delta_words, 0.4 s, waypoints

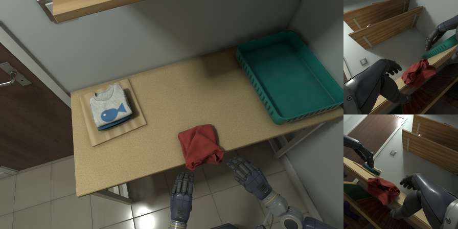R 168 843 178, -55 57 61, -35 -82 45, 80, tips 15 -1 124, 21 94 126, 4 94 125, -13 95 122, -28 94 108. L -6 849 132, 17 57 80, -9 82 -56, 75, tips 15 -2 124, 21 -92 125, 4 -92 125, -12 -92 121, -27 -90 109. Base. Camera 1687, -8 88 46, 100 9 0

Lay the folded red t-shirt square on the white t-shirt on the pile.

R left 17 down 23 away 28 tipaway 7 tipleft 5 open 14t500492500i500509500m500508500r500508500l499508496 L right 1 down 23 away 32 tipaway 9 tipright 1 open 12t500506500i500494500m500494500r500493500l499491497 B500500500
